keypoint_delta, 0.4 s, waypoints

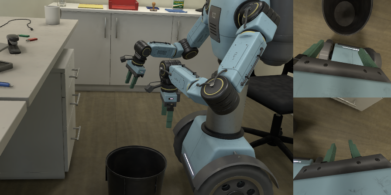R -59 552 1659, -29 95 13, -53 -27 80, 40. L 111 543 1214, 0 100 0, -11 0 99, 110. Camera 1030, 2 35 94, 100 -6 0

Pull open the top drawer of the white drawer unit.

R436468514455490515433462478 L508490396501500499501499499
